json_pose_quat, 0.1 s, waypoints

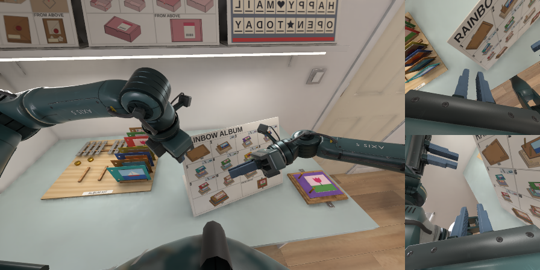R 352 -67 231, -25 90 -36, 73 -7 -68, 20. L 366 92 274, 28 -5 -96, -59 -79 -13, 16. Base. Head 4 39. Camera 114 5 557, 78 5 -63, 7 -100 0
{"right": {"position": [0.352, -0.067, 0.231], "rotation": [0.548, -0.720, -0.404, -0.135], "gripper": 0.020}, "left": {"position": [0.366, 0.092, 0.274], "rotation": [0.021, -0.937, 0.320, -0.141], "gripper": 0.016}, "base": [0.000, 0.000, 0.000], "head": [0.068, 0.681]}

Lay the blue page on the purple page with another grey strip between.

{"right": {"position": [0.353, -0.068, 0.230], "rotation": [0.551, -0.721, -0.399, -0.129]}, "left": {"position": [0.366, 0.093, 0.274]}, "base": [-0.005, 0.052, -0.012], "head": [0.068, 0.678]}
